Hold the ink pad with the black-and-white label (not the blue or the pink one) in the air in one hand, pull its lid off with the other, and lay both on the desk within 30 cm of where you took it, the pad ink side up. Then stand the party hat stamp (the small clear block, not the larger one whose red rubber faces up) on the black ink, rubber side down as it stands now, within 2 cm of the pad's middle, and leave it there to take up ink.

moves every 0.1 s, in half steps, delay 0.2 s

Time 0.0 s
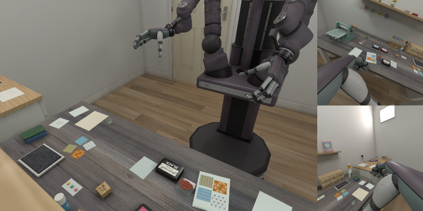C533 R483572494457564437410466527114t515476637i521609641m504609641r487610636l472611618e576504587 L581589423428566522505473596114t515524637i521391641m504391641r487390636l472389618e663496500

hold
R502498500m500498500
Ri498500500m500476498r500488501l500497502
Ri496500500m501443479r501451491l498472508
Ri495500500m502433452r502429464l501433494 L502498500
Ri496500500m502454446r504440438l505424460
Rm502482463r503471450l507454439
Rr502493476l504487453
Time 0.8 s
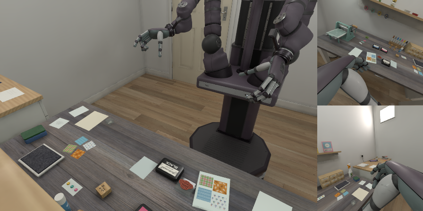C533 R483572494457565437410467527084t515475637i516609641m506539596r490538601l473544612e576504587 L581589423428566522505473596114t515524637i521391641m504391641r487390636l472389618e663496500

R500500500m500499495r500499492l502502483
Rr500501494l501501495
Rl501501497 Lm500502500
Rl500501497 Li498500500m500520499r500512501l500503502
Rr500500499 Li496500500m500553482r501549491l498528508
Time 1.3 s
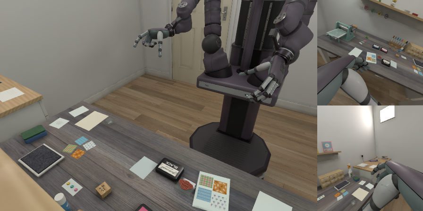C533 R483572494457564437410466527082t515475637i515609641m506535580r491532571l478531564e576504587 L581589423428566522505473596114t515524637i521391641m504391640r487390636l472389618e663496500

Li495500500m502566459r502571464l501567494
Li496500500m503550444r504560438l505576460
Lr503529450l507546439
Lr501506471l504513453
Lm500501494r500500491l502498483
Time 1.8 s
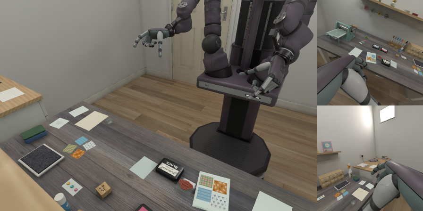C533 R483572494457565437410466527082t515475637i515609641m506535580r491532570l478532563e576504587 L581589423428566522505473596082t515525637i515391641m507464586r491468580l476471584e663496500

Rt500501500i500499500 Lt500499500i500501500r500500495l501499494
R502506486500496498500t500511502i500488500 L498500492498504502500t500489502i500512500
R503518464502488498500t500513502 L496502478498508504500t500487502i500512500
R505536432504478494500t500514502i500488500 L489504458496514508500t500485502i500512500
R508552406506468492500t500504502i500498500m500500499 L485506442494518512500i500505500
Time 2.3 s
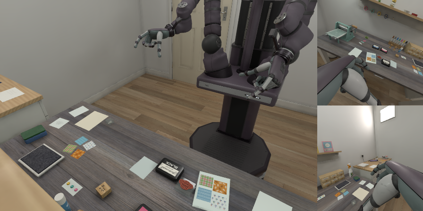C533 R483574491460565435408467523066t515485639i515598641m506535580r491532570l478532563e574504586 L580589422428565524508474596066t515515639i515402641m507465580r491468570l478469563e664496497

R510562386506462490500t500511504i500488501m500500497r500500497l500500498 L481508426490524514500i500505500
R512568374506458490500t500502499i500497500m501500500r500499500l500499500 L479512414490528516500i500504500
R510572370506456488500t500501500i500489500m500500499r500500499l500500499 L474514406488532516500t500504498
R510574368506456488500t501515500i501479497m500500497r500501497l500501497 L468516403488532518500t500496501i500511500m500500498r500499498l500499499
R512574368506456488500t500498499i500499500m500500501r500500501l500501500 L458518405486532516500t500499500i500502500m500499500r500499500l499500500
